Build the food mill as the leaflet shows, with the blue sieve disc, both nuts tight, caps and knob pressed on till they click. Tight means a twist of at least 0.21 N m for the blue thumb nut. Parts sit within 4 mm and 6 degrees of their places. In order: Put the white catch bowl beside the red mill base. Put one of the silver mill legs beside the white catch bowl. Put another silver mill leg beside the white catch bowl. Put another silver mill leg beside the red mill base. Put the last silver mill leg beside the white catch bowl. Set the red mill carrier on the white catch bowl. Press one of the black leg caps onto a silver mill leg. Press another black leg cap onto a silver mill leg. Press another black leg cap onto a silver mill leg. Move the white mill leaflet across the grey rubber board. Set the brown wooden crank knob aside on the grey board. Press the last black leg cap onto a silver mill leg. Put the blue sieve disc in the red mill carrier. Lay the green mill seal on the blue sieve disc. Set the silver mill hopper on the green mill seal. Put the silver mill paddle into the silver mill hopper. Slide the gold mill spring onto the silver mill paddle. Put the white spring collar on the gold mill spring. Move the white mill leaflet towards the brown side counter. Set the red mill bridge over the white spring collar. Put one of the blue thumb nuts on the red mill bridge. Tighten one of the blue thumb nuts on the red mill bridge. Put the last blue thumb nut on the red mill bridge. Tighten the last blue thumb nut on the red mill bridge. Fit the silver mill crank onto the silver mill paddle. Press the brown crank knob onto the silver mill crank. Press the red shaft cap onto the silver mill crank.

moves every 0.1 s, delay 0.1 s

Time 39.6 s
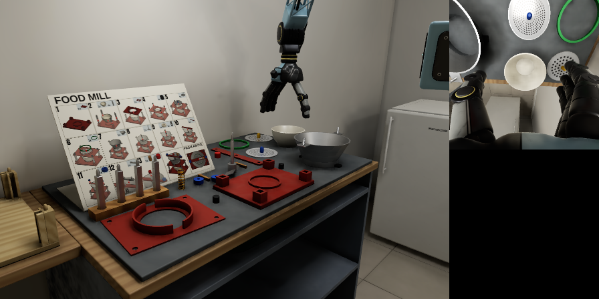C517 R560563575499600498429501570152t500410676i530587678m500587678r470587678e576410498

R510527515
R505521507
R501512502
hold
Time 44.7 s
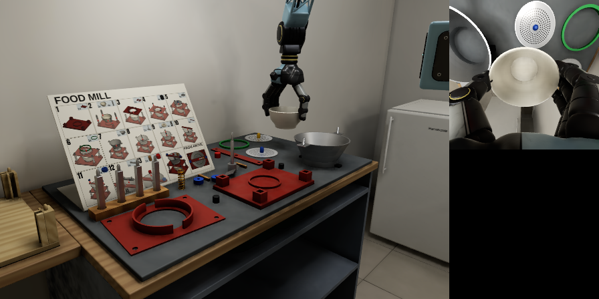C517 R555559557500600500430500571118t500428675i530561678m500570678r470564678e571396487

R482497449
R482497449499501500500
R482497449
R482497449499501500500e482486474
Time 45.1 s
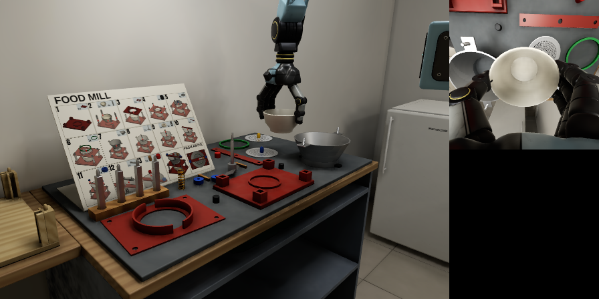C517 R548558535499600500432500573118t500428675i530561678m500570678r470564678e566388477

R482498449e481487473
R481497449500501500500e484487474
R482497449e485488475
R482497449499501500500e485489474
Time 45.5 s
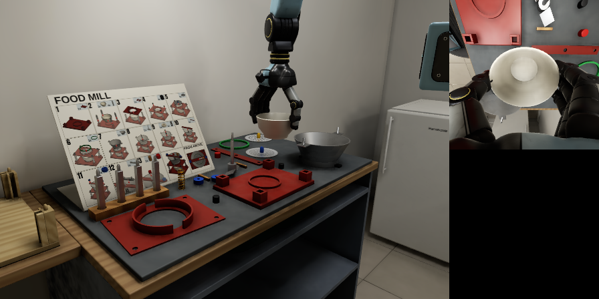C517 R542557515499600500433499574118t500428675i530561678m500570678r470564678e560384468

R482498449499501499500e485491474
R482498449499501499500e485491473
R482498449499501500500e484492472
R482502449499501500500e483495474
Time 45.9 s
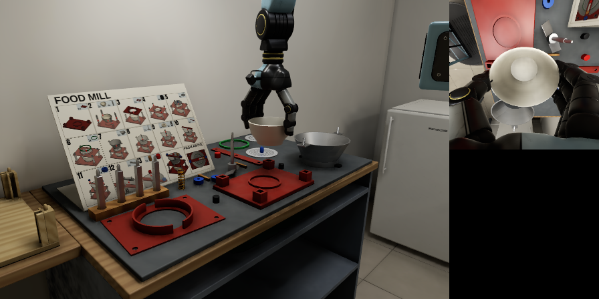C517 R534556490500600500434500575118t500428675i530561678m500570678r470564678e552378453

R483507451500501500500
R486517459499501500500
R490524470
R494525483
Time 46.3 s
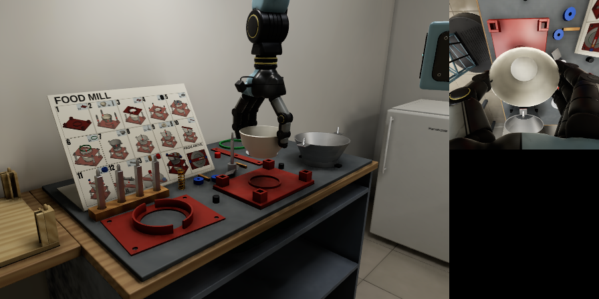C517 R528560472500600500435500576118t500428675i530561678m500570678r470564678e546380447

R498520493
R500511498
hold
R500500501
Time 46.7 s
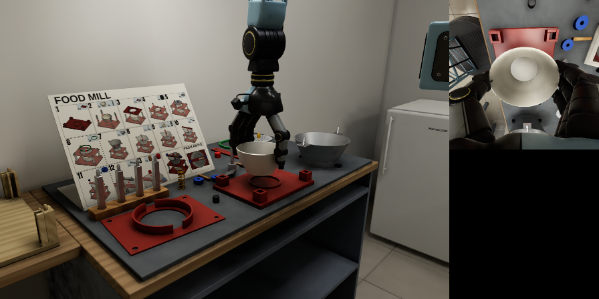C517 R526569467500600499435501576118t500428675i530561678m500570678r470564678e541386451

hold
hold
hold
R500499499501500500500
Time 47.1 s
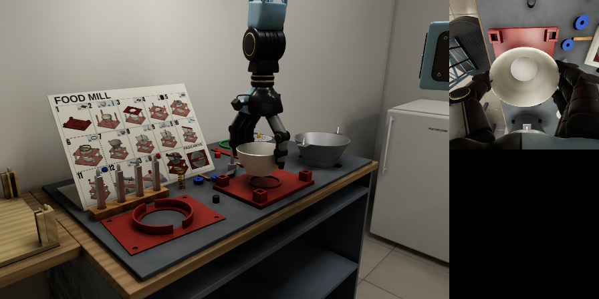C517 R526569468500600499435501576118t500428675i530561678m500570678r470564678e541387452

hold
hold
hold
hold
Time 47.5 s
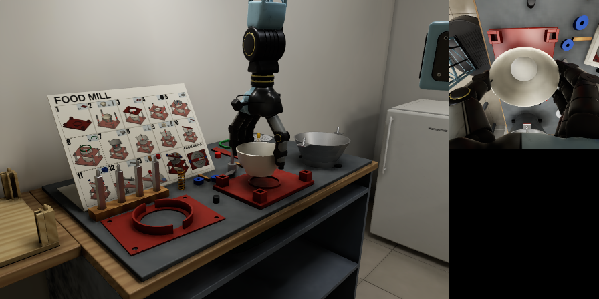C517 R526569467500600500435500576118t500428675i530561678m500570678r470564678e540387451

hold
R501500501
R502501502
R503502503
R503503503
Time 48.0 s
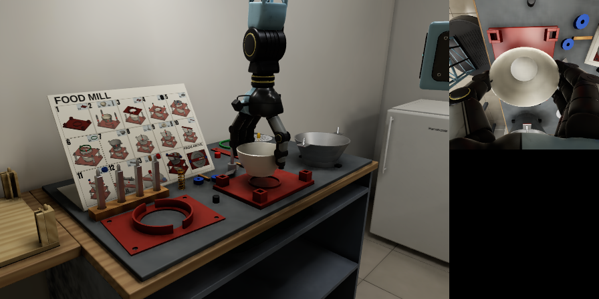C517 R527570468500600500435500576118t500428675i530561678m500570678r470564678e541387452

R503503502
R504503502
R504503502
R503503503
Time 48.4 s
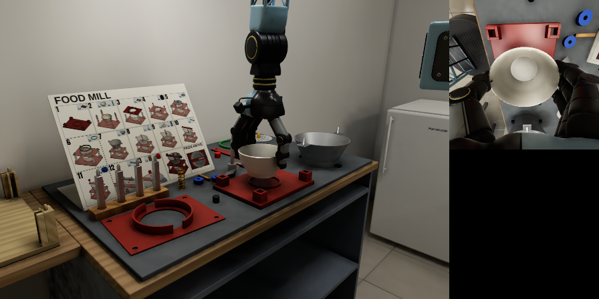C517 R528572469500600500435500576118t500428675i530561678m500570678r470564678e541389455

R503503503
R503504503
R504504503
R503503503
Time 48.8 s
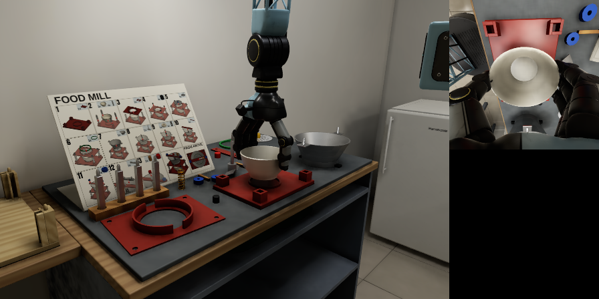C517 R529574470500600500435500576118t500428675i530561678m500570678r470564678e541390458

R503502503
R503502502
R502503501
R501503500
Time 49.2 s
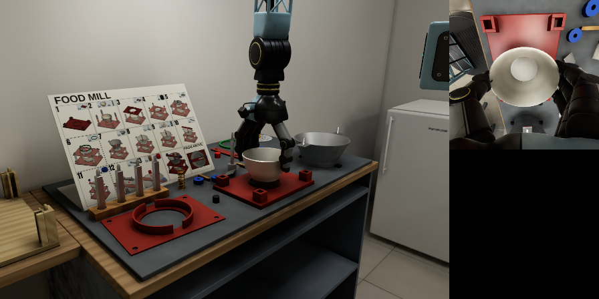C517 R531575472500600500435500576118t500428675i530561678m500570678r470564678e542392460

R500504500
R500504500
R500504500
R500504500
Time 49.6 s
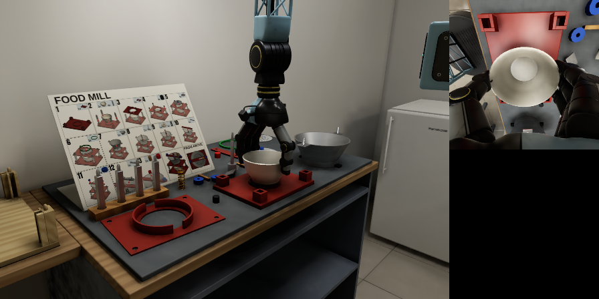C517 R531577472500600500435500576118t500428675i530561678m500570678r470564678e541393461

R500504500
R500504500
R500504500
R500499500
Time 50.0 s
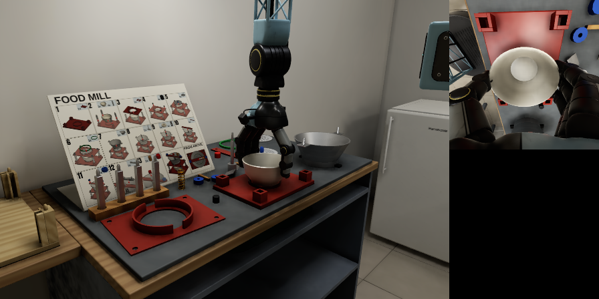C517 R530579472500600500435500576118t500428675i530561678m500570678r470564678e540395462

Rt500517502
hold
hold
hold
